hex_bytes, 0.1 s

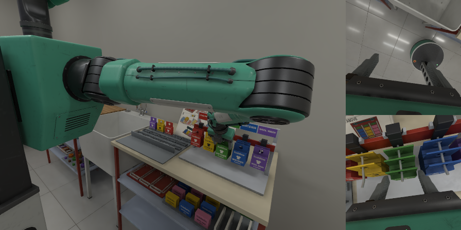R 266 340 703, 34 82 46, 79 1 -61, 67. L -751 105 1043, 0 100 0, 92 0 -38, 110. Base. Camera 481, 2 28 96, 100 -6 0

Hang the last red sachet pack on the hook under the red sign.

80E7BB733800800800651800800800800800800000800800800
